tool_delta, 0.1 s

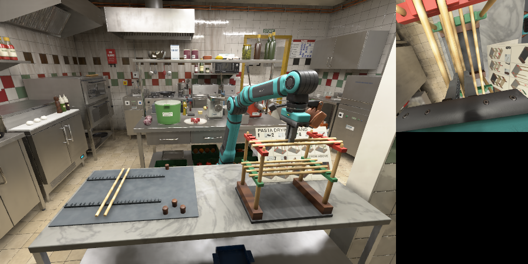R 361 274 652, 0 100 0, -10 0 100, 11. Base. Camera 589, 0 34 94, 100 0 0

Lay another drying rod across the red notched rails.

R500500501500500499510
